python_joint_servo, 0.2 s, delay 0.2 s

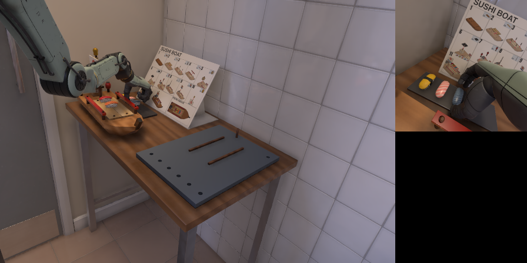R joints -59 24 68 -18 -53 49, 457 580 878, -4 24 -97, 94 34 5, 63, tips 20 15 149, 31 97 150, 8 98 150, -13 48 80. Torso joints 760. Base. Camera 230 -644 1372, 38 80 -46, 92 -37 10
arm.servo_j([-1.033, 0.415, 1.184, -0.320, -0.931, 0.862])
arm.gripper.move(0.063)
arm.move_thumb(0.020, 0.015, 0.149)
arm.move_index(0.031, 0.097, 0.150)
arm.move_middle(0.008, 0.098, 0.150)
arm.move_ring(-0.013, 0.048, 0.080)
torso.move(0.760)
base.move(0.000, 0.000, 0.000)

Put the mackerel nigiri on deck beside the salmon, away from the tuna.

arm.servo_j([-1.034, 0.418, 1.159, -0.327, -0.909, 0.872])
arm.gripper.move(0.062)
arm.move_thumb(0.020, 0.016, 0.149)
arm.move_middle(0.008, 0.097, 0.150)
arm.move_ring(-0.013, 0.048, 0.079)
